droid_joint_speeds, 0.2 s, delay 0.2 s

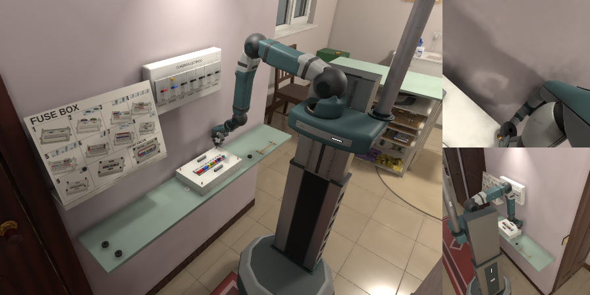R joints 91 72 105 -40 -1, 54 -521 96, 0 -9 -100, 0 -100 9, 11, tips 15 27 125, 16 60 125, 7 45 63. Torso joints 888. Base. Camera 1018 341 936, -63 -54 -56, -66 75 3

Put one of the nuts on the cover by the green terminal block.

[0.00, 0.04, -0.03, -0.01, 0.00, 1.00, 0.000, 0.000, 0.000, 0.000, 0.000, 0.000, 0.000, 0.000, 0.000, 0.000, 0.000, 0.000, 0.00]
